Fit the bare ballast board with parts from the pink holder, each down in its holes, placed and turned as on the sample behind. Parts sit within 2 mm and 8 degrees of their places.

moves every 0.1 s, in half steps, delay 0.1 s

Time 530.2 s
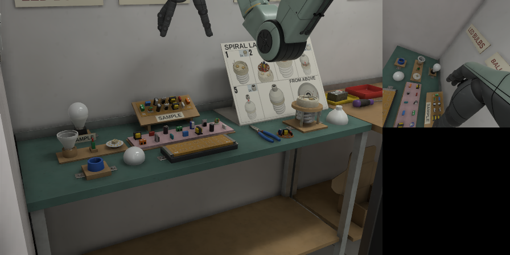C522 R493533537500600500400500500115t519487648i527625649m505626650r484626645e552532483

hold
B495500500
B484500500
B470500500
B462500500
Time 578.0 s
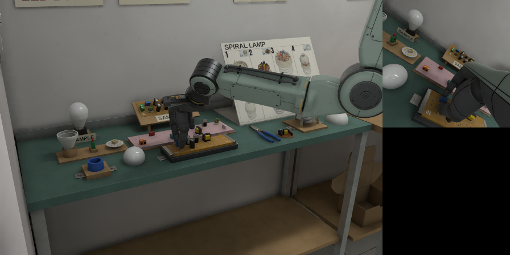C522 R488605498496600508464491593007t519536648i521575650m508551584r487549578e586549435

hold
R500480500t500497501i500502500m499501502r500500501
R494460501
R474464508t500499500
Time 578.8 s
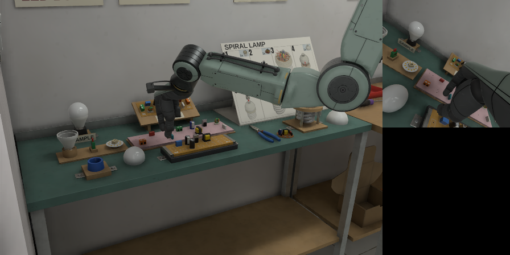C522 R476598502496600507463492593010t520535649i521577650m508552590r487548580e576547439

R424502527
R447512519
R469524509
R488518503
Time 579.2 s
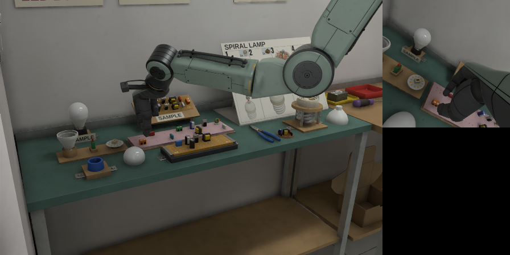C522 R461601507497600506463493592010t520535649i521577650m508552590r487548580e559542445

hold
hold
hold
hold
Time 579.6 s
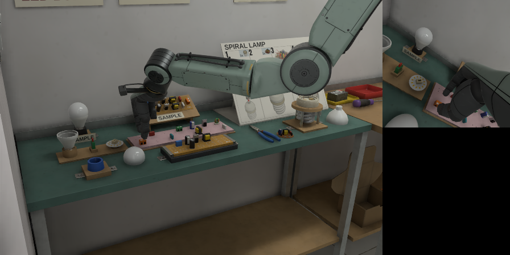C522 R460602507497600507463492592010t520535649i521577650m508552590r487548580e558541446

R500514500498500499500t500502499i500498499
R500524500t500506499i500494499m500500498r500500499
R500528500t500502500i500498500m500501500r500501500
R500526500t500501500i500499500m501500500r500500499
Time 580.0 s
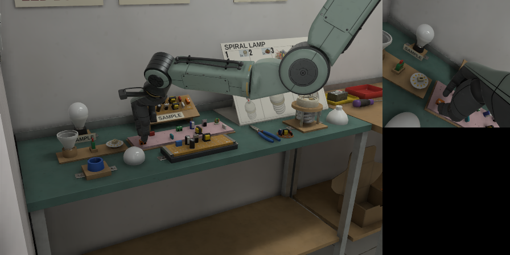C522 R460606507497600506463493592005t520539648i521573650m508552589r487548579e557541446

R500514500t500505499i501495499m500500499r500500498
R500504500t500499500i500501500m500500501r500500501
Rt500499500r500500501
R501500498m500500501
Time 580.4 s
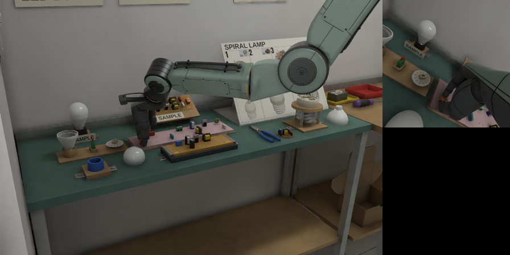C522 R460608507497600506463493592004t520539648i521573650m508553590r487549579e557540446

Rt500500501i500499500
Rt500504500i500496500
hold
Rt500505500i501496500
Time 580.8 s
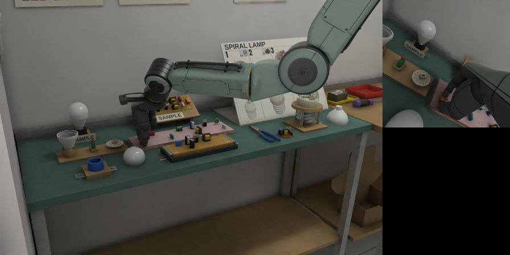C522 R460608507497600506462493592002t520541649i521572650m508553590r487549580e557540446

Rt500504500i501496500
Rt499500500i500499500
Rt500503498i500496498m500500499r500500499
Rt501507497i501492497m500499496r500500496
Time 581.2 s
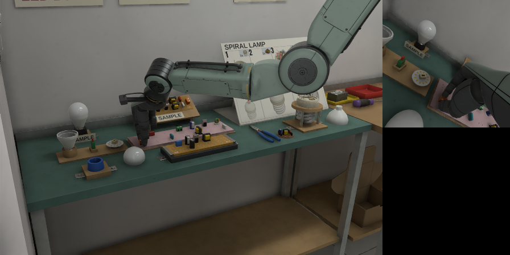C522 R460608507497600506462493592000t519542649i522570650m508553590r487549580e557540446

Rt501510497i501491497
Rm500500496r500500496
Rm500500496r500500497
Rm500500496r500500497
